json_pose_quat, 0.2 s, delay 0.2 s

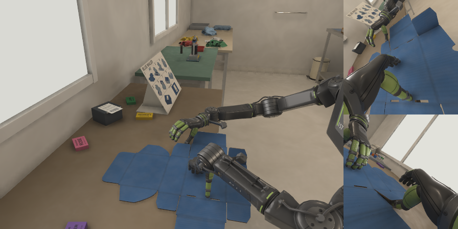R 662 -120 846, 46 57 -68, 43 53 73, 61, tips 15 9 124, 21 85 126, 4 85 125, -12 85 122, -28 87 109. L 545 82 815, 2 -4 -100, -29 96 -4, 96, tips 15 13 122, 21 -106 124, 4 -106 126, -13 -107 121, -28 -103 103. Base. Camera 530 797 1435, 16 -88 -44, -98 -18 0
{"right": {"position": [0.662, -0.120, 0.846], "rotation": [0.133, 0.306, 0.864, 0.377], "gripper": 0.061, "thumb": [0.015, 0.009, 0.124], "index": [0.021, 0.085, 0.126], "middle": [0.004, 0.085, 0.125], "ring": [-0.012, 0.085, 0.122], "little": [-0.028, 0.087, 0.109]}, "left": {"position": [0.545, 0.082, 0.815], "rotation": [0.006, -0.146, 0.989, -0.019], "gripper": 0.096, "thumb": [0.015, 0.013, 0.122], "index": [0.021, -0.106, 0.124], "middle": [0.004, -0.106, 0.126], "ring": [-0.013, -0.107, 0.121], "little": [-0.028, -0.103, 0.103]}, "base": [0.000, 0.000, 0.000]}

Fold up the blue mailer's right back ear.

{"right": {"position": [0.661, -0.107, 0.852], "rotation": [0.155, 0.213, 0.919, 0.291], "gripper": 0.041, "thumb": [0.015, 0.010, 0.124], "index": [0.021, 0.063, 0.126], "middle": [0.004, 0.064, 0.125], "ring": [-0.012, 0.063, 0.122], "little": [-0.027, 0.066, 0.109]}, "left": {"position": [0.544, 0.084, 0.798], "rotation": [0.001, -0.145, 0.989, 0.002], "gripper": 0.089, "thumb": [0.014, 0.006, 0.124], "middle": [0.002, -0.109, 0.126], "little": [-0.028, -0.105, 0.102]}}
